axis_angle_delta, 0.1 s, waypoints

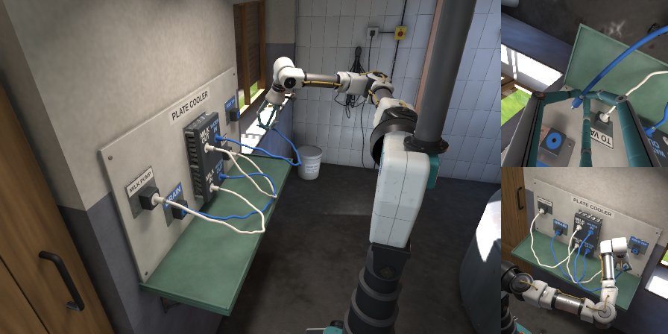R 550 -517 228, 33 -12 -94, 6 99 -11, 3, tips 0 -13 198, 3 4 199, -2 6 195. Base. Camera 99 709 782, 35 -79 -50, -92 -38 -4

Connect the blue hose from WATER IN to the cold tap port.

position: 3.5 -0.7 4.0; rotation: -0.24 0.07 0.97 12.6; gripper: 7.2; thumb: 0.0 4.2 -2.1; index: -4.9 -3.1 -3.8; middle: 4.1 -2.9 -2.9
base: 0.0 0.0 0.0
